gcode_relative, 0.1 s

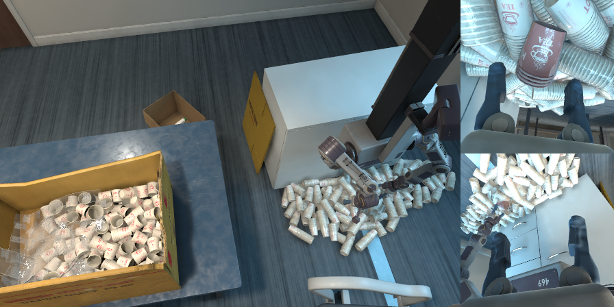R 241 -199 675, -29 14 -95, -42 -91 0, 72. L 62 239 168, -20 -41 -89, 90 -44 0, 72. Base. Camera 655 -902 2067, -51 14 -85, 29 96 -1

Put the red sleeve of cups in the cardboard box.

T2 G91 G1 X-1.8 Y-3.0 Z-7.7
